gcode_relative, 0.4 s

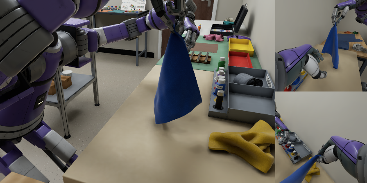R 516 43 345, 33 18 -93, 83 40 38, 0, tips 14 39 125, 23 52 126, 7 47 125, -10 43 56. L 490 283 216, -27 -46 -84, -71 69 -15, 41, tips 15 -19 124, 23 -75 125, 6 -75 125, -10 -40 66. Base. Camera 629 -566 455, -30 84 -45, 94 34 0

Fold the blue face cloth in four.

T1 G91 G1 X1.4 Y-1.6 Z14.6 A-2.9 B-4.3 C-2.3 S0.4
T2 G91 G1 X2.8 Y16.7 Z-2.3 A-0.1 B4.3 C7.2 S41.7
